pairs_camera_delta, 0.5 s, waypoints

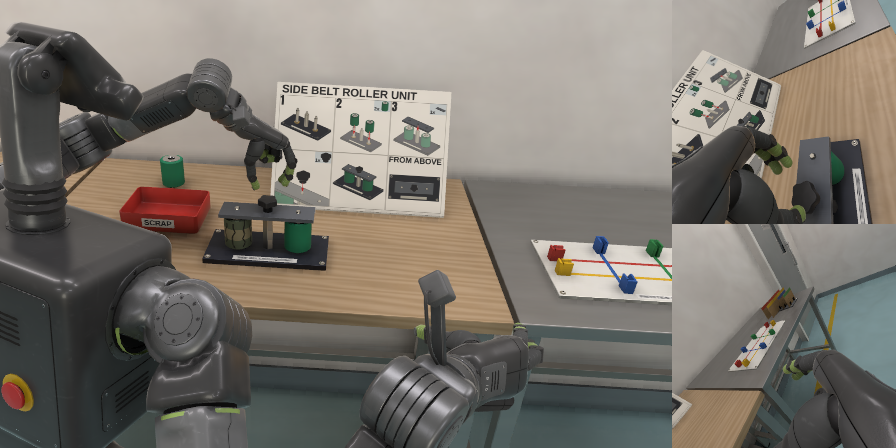R 162 132 672, -4 -8 100, 100 5 5, 96, tips 15 -12 123, 23 106 124, 6 106 125, -10 40 66, -21 39 60. L -130 -85 1106, -5 87 49, -88 20 -44, 43, tips 15 -18 124, 24 -76 125, 6 -76 125, -10 -40 66, -22 -39 60. Base. Camera 643, 5 -87 -49

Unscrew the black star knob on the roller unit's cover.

R: position x=+0 y=+0 z=+0 rotation rx=+0.0 ry=+0.0 rz=-0.1 thumb thumb_x=+0 thumb_y=+0 thumb_z=+0 index index_x=-1 index_y=+0 index_z=+0 middle middle_x=+0 middle_y=+0 middle_z=+0 ring ring_x=+0 ring_y=+0 ring_z=+0 little little_x=+0 little_y=+0 little_z=+0 | L: position x=-5 y=+34 z=+20 rotation rx=+0.5 ry=-8.2 rz=-4.6 grip=-14 thumb thumb_x=+0 thumb_y=-7 thumb_z=+0 index index_x=+0 index_y=+8 index_z=+0 middle middle_x=+0 middle_y=+8 middle_z=+0 ring ring_x=+0 ring_y=+0 ring_z=+0 little little_x=+0 little_y=+0 little_z=+0 | base forward=+0 left=+0 turn_left=+0.0
